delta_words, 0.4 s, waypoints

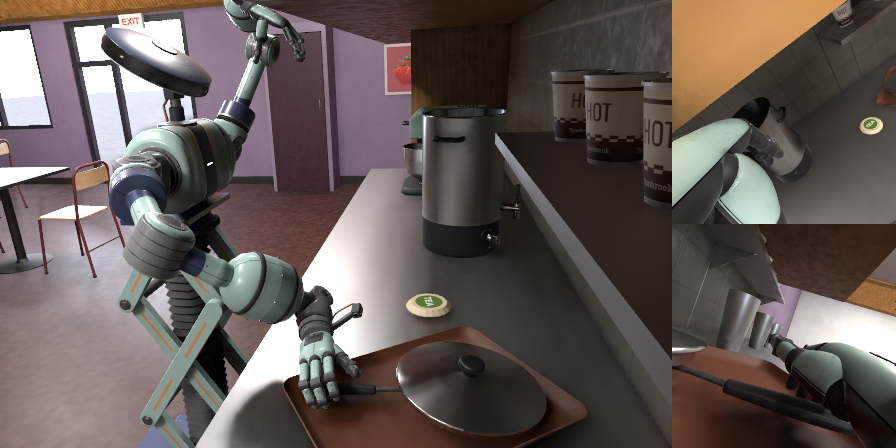R -23 529 661, 24 75 -61, -16 -59 -79, 0, tips 65 96 80, 23 81 105, 5 84 111, -13 78 106. L -152 -27 1342, 0 100 0, -98 0 20, 96, tips 15 12 123, 21 -106 124, 4 -106 125, -13 -107 122. Camera 1431, -2 31 95, 100 5 0

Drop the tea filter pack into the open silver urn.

R right 4 up 93 away 11 tipaway 2 ccw 8 tipleft 1t500500500i500500500m500500500r499501499 L right 0 tipaway 0
